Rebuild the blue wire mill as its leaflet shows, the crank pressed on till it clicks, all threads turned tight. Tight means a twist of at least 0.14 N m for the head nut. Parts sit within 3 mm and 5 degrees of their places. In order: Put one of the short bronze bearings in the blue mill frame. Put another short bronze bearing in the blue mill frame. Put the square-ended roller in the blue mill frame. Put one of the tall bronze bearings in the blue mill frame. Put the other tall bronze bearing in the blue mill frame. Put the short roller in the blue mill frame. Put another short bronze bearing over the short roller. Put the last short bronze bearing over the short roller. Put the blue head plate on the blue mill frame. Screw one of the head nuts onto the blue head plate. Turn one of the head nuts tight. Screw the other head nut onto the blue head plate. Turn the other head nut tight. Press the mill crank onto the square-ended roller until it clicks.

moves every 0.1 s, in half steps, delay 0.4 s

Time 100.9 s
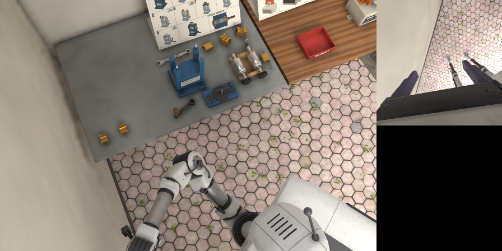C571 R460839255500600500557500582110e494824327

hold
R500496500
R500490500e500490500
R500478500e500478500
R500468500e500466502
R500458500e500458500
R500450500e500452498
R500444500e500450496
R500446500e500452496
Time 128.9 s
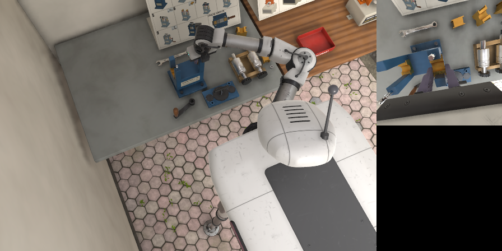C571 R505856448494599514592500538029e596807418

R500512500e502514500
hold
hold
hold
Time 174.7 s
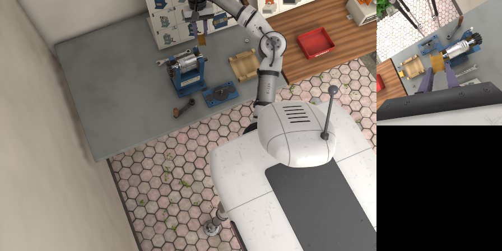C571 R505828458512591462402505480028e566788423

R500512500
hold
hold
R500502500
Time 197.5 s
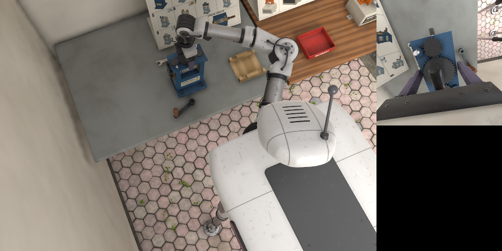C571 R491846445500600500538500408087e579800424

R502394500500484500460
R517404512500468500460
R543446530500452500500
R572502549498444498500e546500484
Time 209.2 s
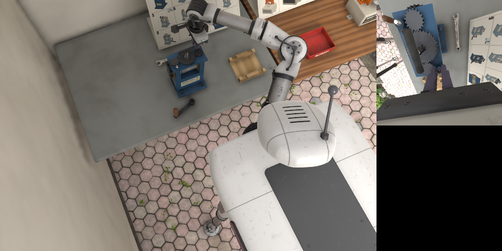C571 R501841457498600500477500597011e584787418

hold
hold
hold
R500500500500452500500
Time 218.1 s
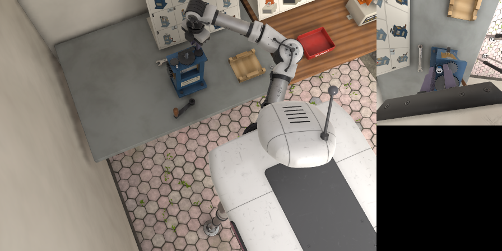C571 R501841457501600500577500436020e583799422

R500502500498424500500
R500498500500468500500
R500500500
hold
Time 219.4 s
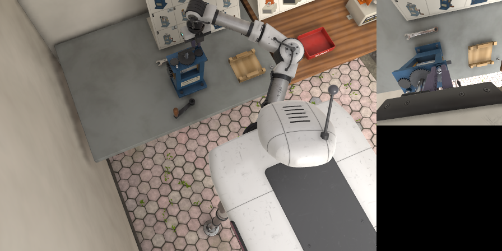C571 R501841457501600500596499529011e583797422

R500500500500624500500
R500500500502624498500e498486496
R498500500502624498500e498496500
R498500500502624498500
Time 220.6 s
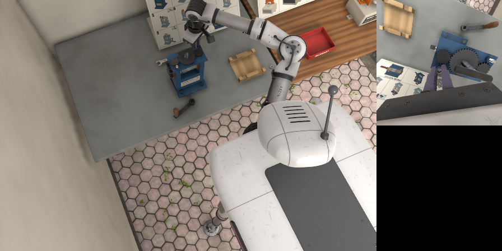C571 R501841457500600500432500426011e583787418

R500500500502626498500e500500500
R500500500502626498500
R500500500500624500500e500500500
R500500500502624500500e502502500
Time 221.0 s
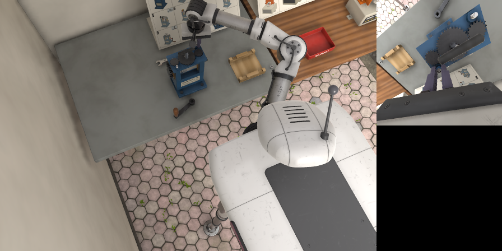C571 R501841457500600499400500505011e583788419

R500500500502624498500
R500500500500616498510
R500500500500576500509
hold
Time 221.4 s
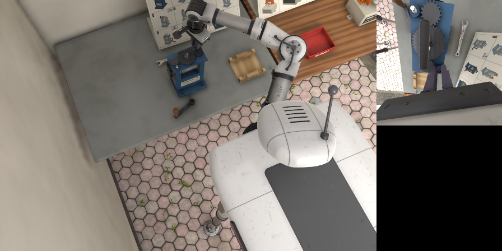C571 R501841457500600500449500586011e583788419

hold
R500500500500500498500
hold
hold
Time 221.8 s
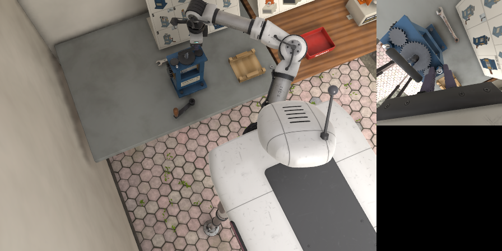C571 R501841457499600500501500600021e583784417

hold
hold
hold
R500500500500452500500
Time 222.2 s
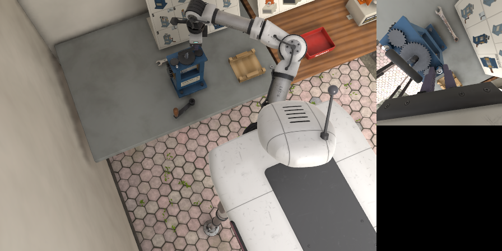C571 R501841457500600500502500600020e582784417

R500500500500404502500
R500500500498378502500
R500502500498376500500
R500500500500376500500e501536512
R498500500500376500500
R500500500500376500500
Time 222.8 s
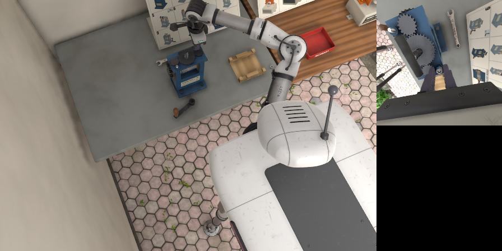C571 R501841457500600500451500587020e583788419

R500500500500376500500
R500500500500376500500
R498500500500376500500
R498502500498376500500
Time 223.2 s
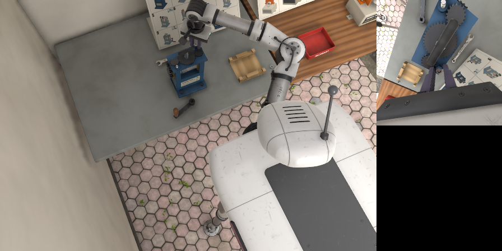C571 R501841457500600500404500529020e583793420

R500500500498376500500e498502502
R502500500498376500500
R502498500500376500500
R500502500500376502500e500508502
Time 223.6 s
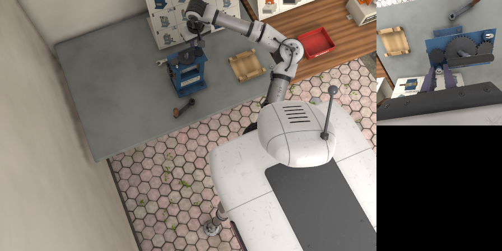C571 R501841457500600500423500436020e583799422

R498502500498376502500e500486496
R500500500498376500500
R500498500500376500500
R500500500500376500500e500506502
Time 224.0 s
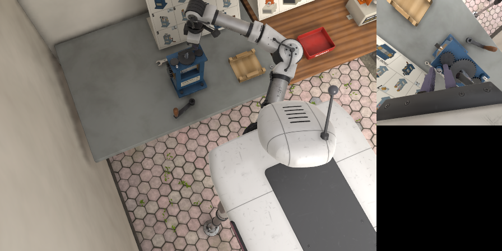C571 R501841457500600500499500400020e583800422

R500500500500376500500e502488496
R500500500498376500500
R500500500498376500500
R500502500498374500500e502496498
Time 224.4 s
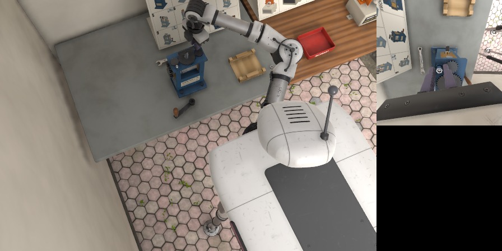C571 R501841457501600500568500427020e583799422

R500500500500382500479
R502498500500424500500e502488496
R500500500
R500500500500496500500
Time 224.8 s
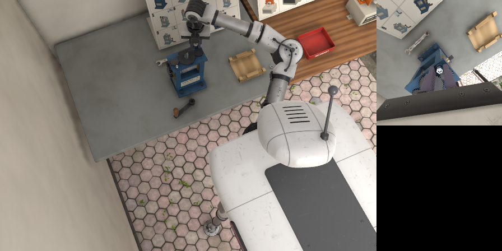C571 R501841457500600500600500506020e583799422

hold
hold
hold
hold
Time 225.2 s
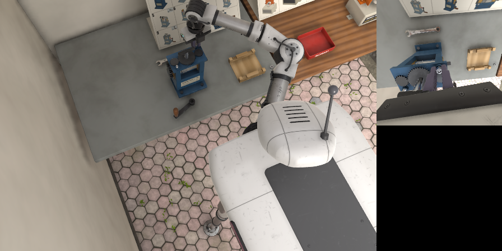C571 R501841457500600500588499548012e583797422

R500500500500548500500
R500500500500596500500
R500500500500622500500
R498500500502624500500
R498500500502624500500
R498500500502624498500
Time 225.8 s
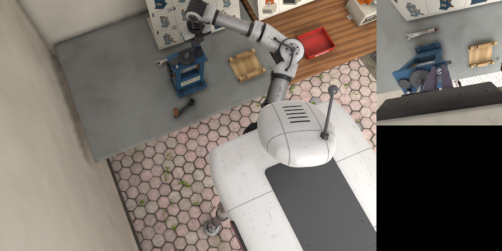C571 R501841457500600500598500519011e583796421

R498500500500624498500
R498500500500624500500
R498500500502624500500e498488496
R498500500502624498500e498498500
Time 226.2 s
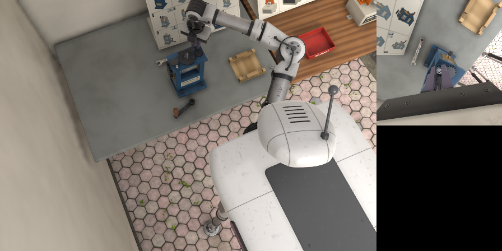C571 R501841457500600500584500446011e583792420

R498500500500624498500
R498500500500624500500e500502502
R498500500502624500500
R498500500502624500500e500504502
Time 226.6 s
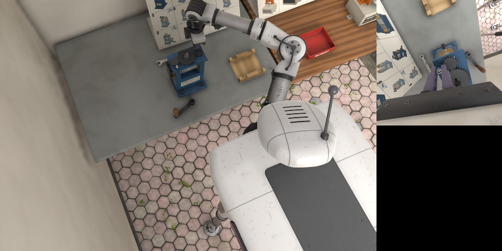C571 R501841457501600500501500400011e583788419

R498500500502624500500e500506502
R498500500502624500500
R498500500502624498500e500502500
R500500500502624498500
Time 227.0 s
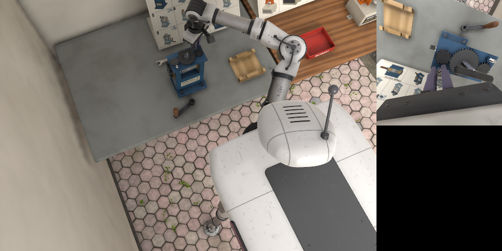C571 R501841457500600499432500427011e583787419

R498500500500622500500e502510504
R500500500502624500500e502506502
R500500500502624498500
R500500500500624498500e500502500
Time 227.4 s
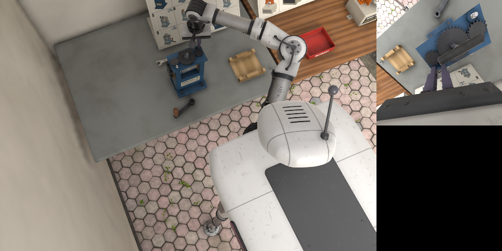C571 R501841457500600500400500505011e583787418

R500502500500624500500
R500500500500616500510
R500500500500576498509e496484496
hold
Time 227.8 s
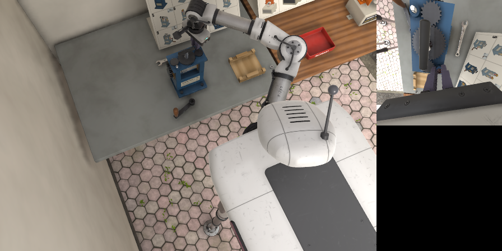C571 R501841457500600500448500586011e583787418

R500500500500506500500
hold
hold
hold
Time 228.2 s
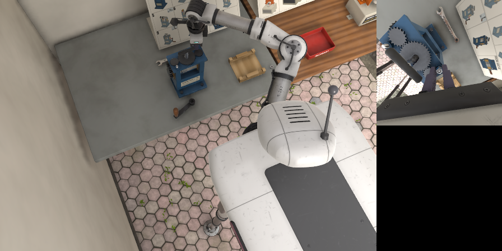C571 R501841457500600500501500600021e583785418

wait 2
R500500500500450500500
R500500500500402500500
R500502500500378500500
R500500500500376500500
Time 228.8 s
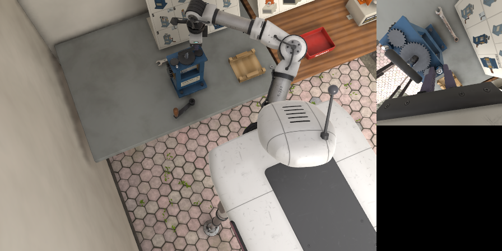C571 R501841457500600500502500600020e583786418

R500500500500376500500
R498500500498376500500
R498500502498376500500e497532510
R500500500500376500500
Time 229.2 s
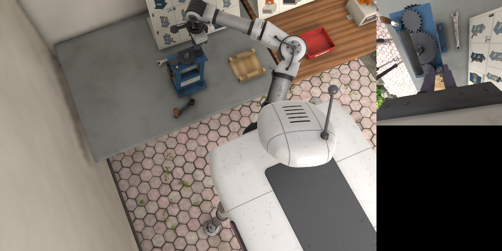C571 R501841457500600500450500587020e583789419

R500500500500376500500
R500500500500376500500
R498500500498376500500e498510504
R500500500498376500500e502496498
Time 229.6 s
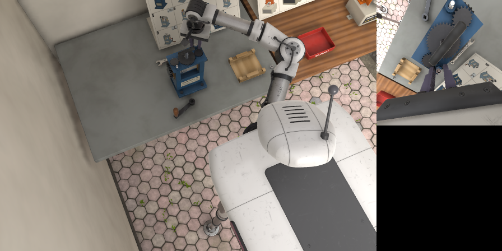C571 R501841457500600499402500518020e583795421

R500500500498376500500
R500500500500376502500
R500500500500376502500e502496498
R500500500500376500500
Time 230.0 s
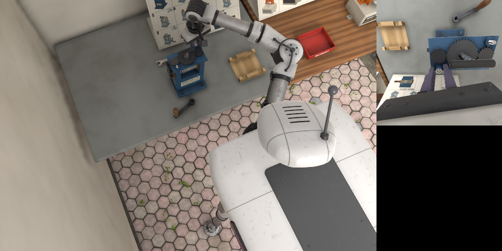C571 R501841457501600500431500428020e583798422

R500500500500376500500e500500500
R500502500498376500500
R502500500498376500500e500490498
R500500500498376500500
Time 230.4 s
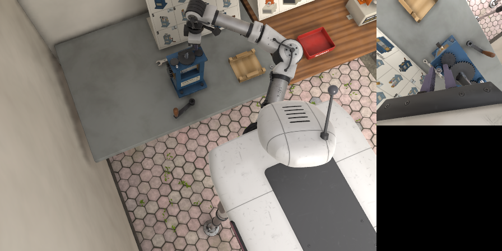C571 R501841457500600500511500401020e583798422

R500498500500376500500
R500500500500376500500
R500500500500376500500e502488496
R500502500498384500479
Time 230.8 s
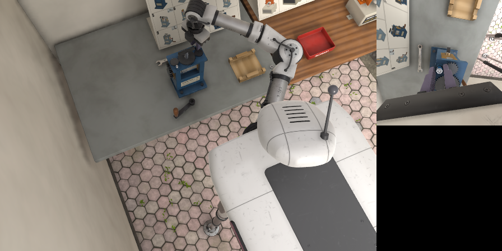C571 R501842457501600500576499436020e583799422

R500500500500424500500
hold
R500500500500494500500
hold
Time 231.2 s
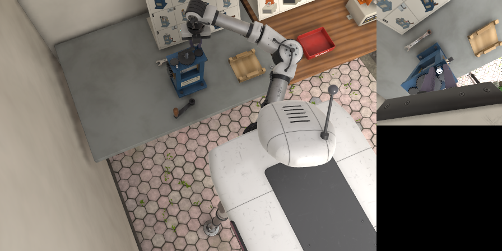C571 R501841457500600501596499527020e583798422

hold
hold
hold
R500500500500546500500
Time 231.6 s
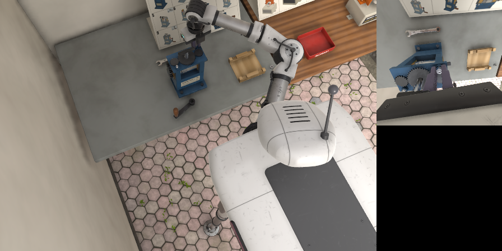C571 R501842457500600500587500549012e583799422

R500500500500590500500e499476494
R500500500500612500500
R498500500500614498500
R498500500500614498500
R498500500502614498500
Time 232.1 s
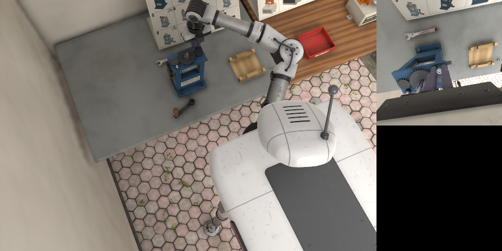C571 R501842457500600500598500521011e583797422

R498500500502614498500
R498500500500614500500
R498500500500614500500
R498500500502614500500e498486496
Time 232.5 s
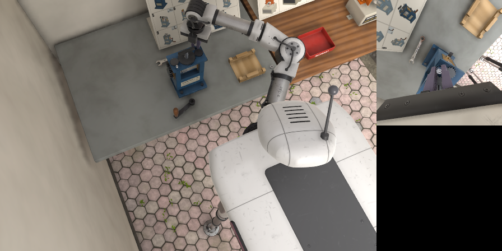C571 R501842457500600500588500453011e583794421

R498500500502614498500e500498500
R498500500500614500500
R498500500500614500500e498498500
R498500500500614500500e500504502
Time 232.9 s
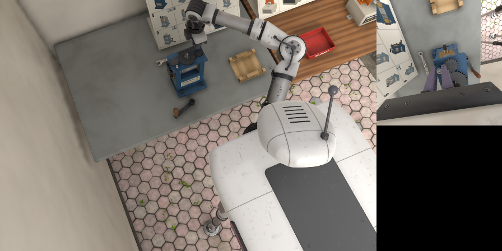C571 R501842457500600499528499404011e583788419

R498500500502614500500
R498500500502614500500e500504502
R498500502502614498500e500506502
R498500502500610500500
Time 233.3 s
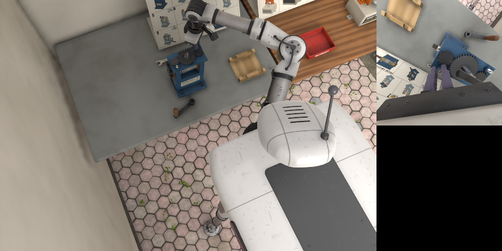C571 R501842457500600499450500413011e583787419

R498500502502594500500e498490496
R498500502502572500500e500506502
R498500502500556500500
R498500502500548500500e500502502
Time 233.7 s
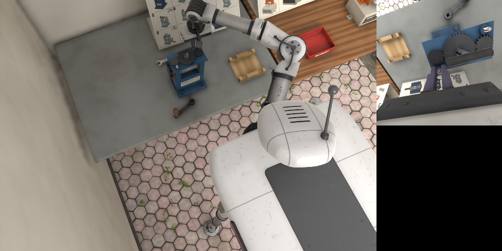C571 R501842457500600499403500475011e583788419

R498500502500540500500
R498500502500532498500
R500500502500520500500
hold
